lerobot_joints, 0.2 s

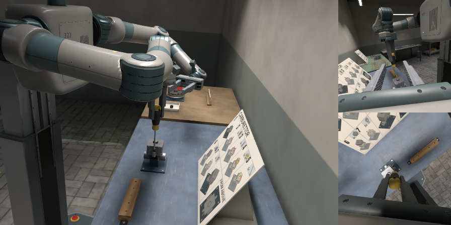R joints 85 11 -87 119 -93 94 -36, 432 42 247, 0 0 -100, -61 -80 0, 33. L joints 70 72 -100 100 -4 70 62, 450 262 286, -17 -99 -3, -99 17 1, 56. Torso joints 822. Base. Camera 743 -910 660, -25 90 -37, 96 29 6
{"right_j1.pos": 85.2, "right_j2.pos": 11.4, "right_j3.pos": -86.5, "right_j4.pos": 118.9, "right_j5.pos": -93.2, "right_j6.pos": 94.2, "right_j7.pos": -35.5, "right_grip.pos": 26, "left_j1.pos": 70.5, "left_j2.pos": 72.5, "left_j3.pos": -100.4, "left_j4.pos": 99.8, "left_j5.pos": -3.6, "left_j6.pos": 70.4, "left_j7.pos": 61.7, "left_grip.pos": 44, "t1.pos": 821.9, "forward.pos": 0.0, "left.pos": 0.0, "turn_left.pos": 0.0}

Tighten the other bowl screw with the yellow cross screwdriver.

{"right_j1.pos": 84.2, "right_j2.pos": 11.5, "right_j3.pos": -85.8, "right_j4.pos": 119.3, "right_j5.pos": -93.8, "right_j6.pos": 95.3, "right_j7.pos": 3.2, "right_grip.pos": 0, "left_j1.pos": 70.5, "left_j2.pos": 72.5, "left_j3.pos": -100.4, "left_j4.pos": 99.8, "left_j5.pos": -3.6, "left_j6.pos": 70.4, "left_j7.pos": 61.8, "left_grip.pos": 44, "t1.pos": 821.8, "forward.pos": 0.0, "left.pos": 0.0, "turn_left.pos": 0.0}
